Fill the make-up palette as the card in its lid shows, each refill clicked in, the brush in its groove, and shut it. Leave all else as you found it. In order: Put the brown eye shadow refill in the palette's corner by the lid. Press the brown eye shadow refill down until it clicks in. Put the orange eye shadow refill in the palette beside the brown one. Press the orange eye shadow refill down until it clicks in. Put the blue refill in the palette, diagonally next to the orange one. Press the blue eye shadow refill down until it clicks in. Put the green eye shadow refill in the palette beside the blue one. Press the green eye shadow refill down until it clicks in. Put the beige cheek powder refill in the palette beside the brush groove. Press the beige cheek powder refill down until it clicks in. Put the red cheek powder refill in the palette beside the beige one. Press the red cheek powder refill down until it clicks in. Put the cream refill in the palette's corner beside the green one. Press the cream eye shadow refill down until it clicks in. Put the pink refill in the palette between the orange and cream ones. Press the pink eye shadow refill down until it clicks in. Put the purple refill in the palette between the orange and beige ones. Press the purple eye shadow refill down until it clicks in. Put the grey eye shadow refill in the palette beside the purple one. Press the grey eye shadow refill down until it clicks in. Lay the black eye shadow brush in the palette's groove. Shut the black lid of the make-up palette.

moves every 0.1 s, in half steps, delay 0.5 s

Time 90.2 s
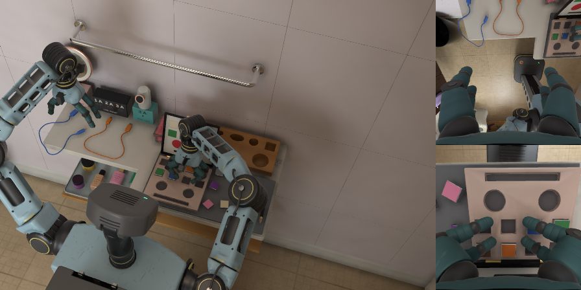C554 R502871482492596474404500527041t519471613i519529613m481529614r481472613e546808429 L411800491500600500595500468112t519566631i519434631m481434631r481566631e367782441

R554508494499500498500
R529508497
R513508498
R503506498
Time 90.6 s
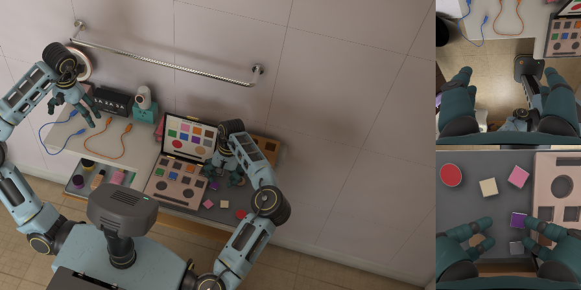C554 R529871480491596473404499527042t519471613i519529613m481529614r481471613e557809422 L412800491500600500595500468112t519566631i519434631m481434631r481566631e367782441

R500504497
hold
hold
hold
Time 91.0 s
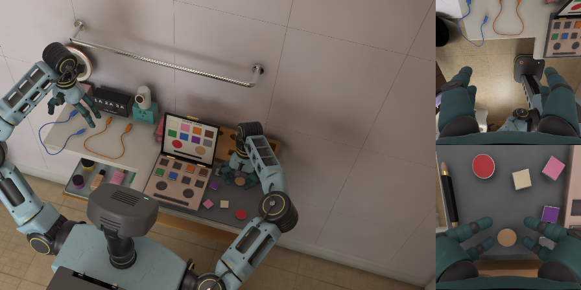C554 R538872479492596472404500528042t519471613i519529613m481529614r481471613e559810420 L412800491500600500595500468112t519566631i519434631m481434631r481566631e367782441

hold
hold
R499500498
hold
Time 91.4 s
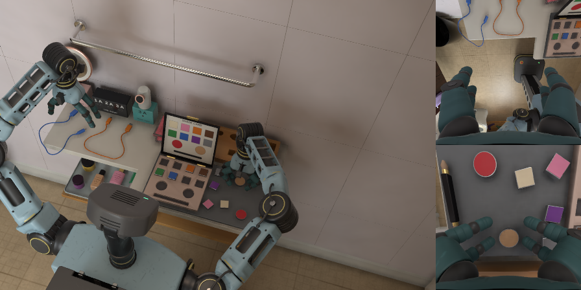C554 R539873479492596472404500527042t519471613i519529613m481529614r481471613e559811420 L412800491500600500595500468112t519566631i519434631m481434631r481566631e367782441

hold
R499498498
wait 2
R500510497
R499522496t500501500
R500524497t500503499i500496499m500497499r500504499
R499518498t500503497i500497497m500497497r500503497
R499510498
Rt500502497i500498497m500498497r500502497
Rt500503498i500498498m500498498r500502498
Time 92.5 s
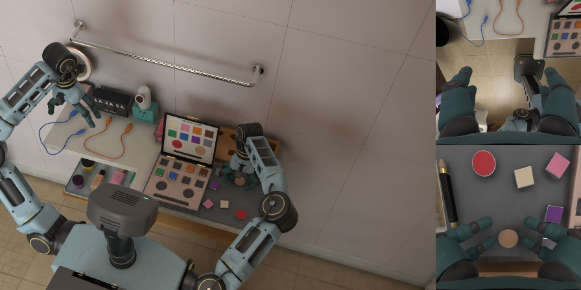C554 R538875479492596472404500527042t519471613i519529613m481529614r481471613e559811420 L412800491500600500595500468112t519566631i519434631m481434631r481566631e367782441

Rt500503498i500497498m500497498r500503498
Rt500501499i500499499m500498499r500501499
Rt500501499i500497498m500496498r500504498
Rt500501500i500497499
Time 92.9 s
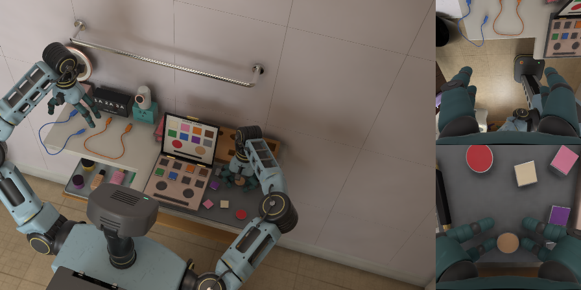C554 R538877479492596472404500527036t519474610i519526611m481526611r481474611e559812421 L411800491500600500595500468112t519566631i519434631m481434631r481566631e367782441

R499496498t500503499i500496498m500495498r500505498
R491484494r500505498
R476472490502500499500i500498499
R441468478504500499500t500499501i500502502m500498500r500502500
